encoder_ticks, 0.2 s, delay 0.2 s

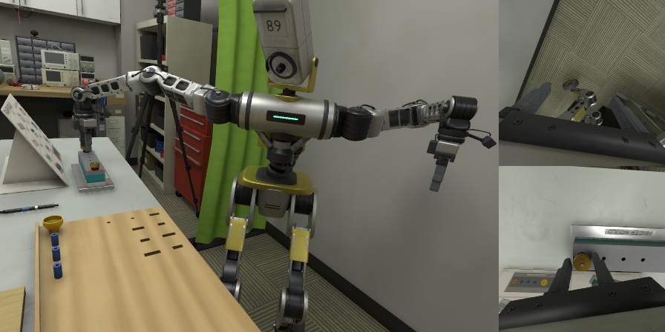R joints 60 117 -110 44 -45 71 -51, -41 -772 92, 0 0 -100, 54 84 0, 38. L joints 80 128 -64 133 -73 99 -112, 170 450 207, 0 0 -100, 87 -50 0, 110. Torso joints 313. Base. Camera 1013 -12 441, -95 -9 -30, -12 99 11
2731,3380,802,2544,1537,2858,1468,38,2963,3501,1318,3557,1214,3175,770,110,313,0,0,2048

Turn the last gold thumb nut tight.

2813,3393,830,2543,1427,2889,909,38,2963,3501,1317,3557,1214,3174,770,110,314,0,0,2048
